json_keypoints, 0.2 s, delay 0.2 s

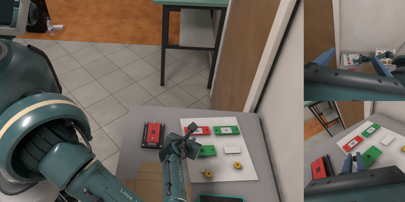R 494 -223 71, 75 31 -59, 38 -93 0, 14. L 307 176 597, 57 -79 -23, -81 -58 -5, 110. Base. Camera 6 -604 864, 45 55 -70, 78 -63 0
{"right": {"points": [404.6, -259.5, 141.5, 488.1, -207.1, 71.1, 500.8, -238.1, 71.0]}, "left": {"points": [238.1, 270.1, 624.6, 254.0, 138.3, 593.2, 359.8, 213.6, 599.8]}, "base": [0.0, 0.0, 0.000]}

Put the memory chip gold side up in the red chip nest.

{"right": {"points": [376.8, -186.7, 137.2, 443.4, -114.4, 66.7, 462.4, -138.4, 66.7]}, "left": {"points": [238.1, 270.0, 624.7, 254.1, 138.1, 593.3, 359.8, 213.4, 599.9]}}
